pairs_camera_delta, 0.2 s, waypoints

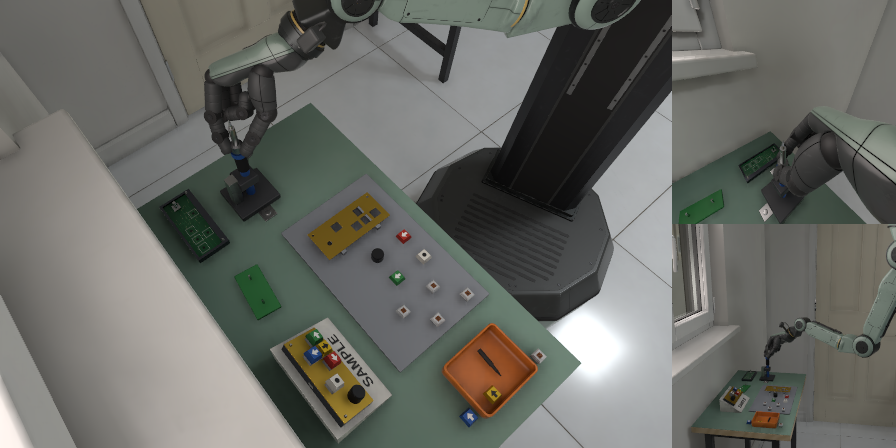R -142 -114 696, -16 87 47, -95 -26 15, 1, tips 18 42 147, 23 70 150, 8 54 76, -14 52 67. Camera 1492, -2 -48 -88

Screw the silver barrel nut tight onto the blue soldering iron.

position x=+1 y=-5 z=+3 rotation rx=+0.3 ry=+2.4 rz=+4.8 grip=-1 thumb thumb_x=+10 thumb_y=+34 thumb_z=-16 index index_x=+5 index_y=-35 index_z=-19 middle middle_x=+0 middle_y=+0 middle_z=+0 ring ring_x=+0 ring_y=+0 ring_z=+0
